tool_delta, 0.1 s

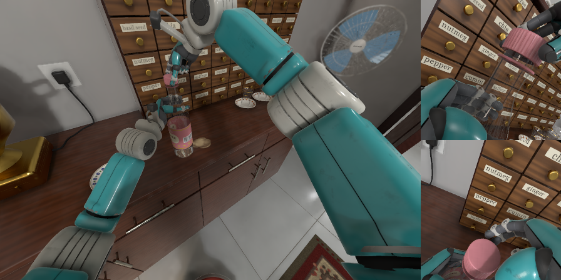R -93 120 344, -44 88 -15, -31 1 95, 45, tips 10 3 82, 16 58 83, 4 59 83, -6 27 44, -14 26 39. L -81 186 357, 82 0 57, 56 18 -81, 31, tips 11 0 83, 14 -42 83, 3 -40 83, -8 -46 81, -18 -66 69. Camera 377, 0 68 73, 100 0 0

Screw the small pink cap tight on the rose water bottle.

R500503499513500474500t500500500i500499500m500500500r500500499l500500500 L498500500500500500485t497489501i499508498m500504498r500504499l499500500
